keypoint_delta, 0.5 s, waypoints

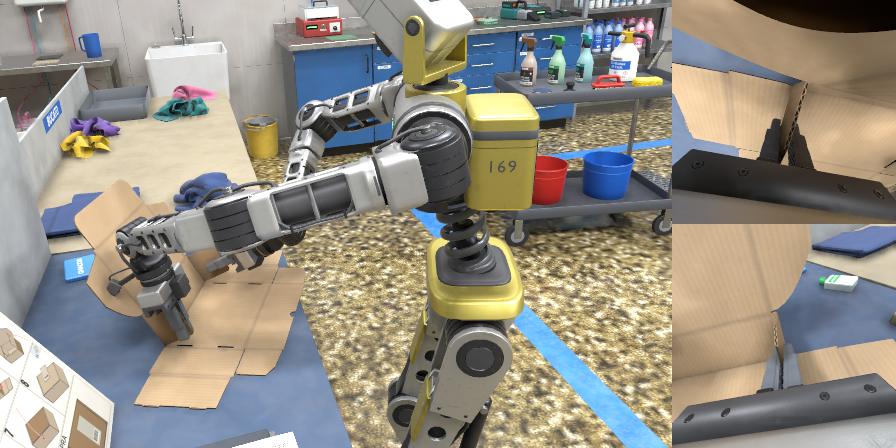R -317 655 1205, -89 45 11, 12 0 99, 2. L -327 662 959, 26 96 -3, 13 0 99, 12. Base. Camera 703, -2 42 91, 100 5 0

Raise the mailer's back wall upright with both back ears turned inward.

R500501499494497470502497533 L501504500499501489501501512 B500500500
